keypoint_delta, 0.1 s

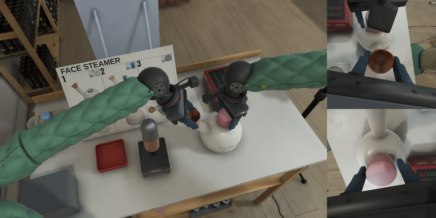R 194 688 442, 0 100 0, -40 0 92, 70. L 76 635 409, 58 82 -1, -2 0 -100, 51. Base. Camera 824, -3 82 58, 100 3 0

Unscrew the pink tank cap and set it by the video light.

R499501500485499536517499463 L500500500500499508500499492 B500500500
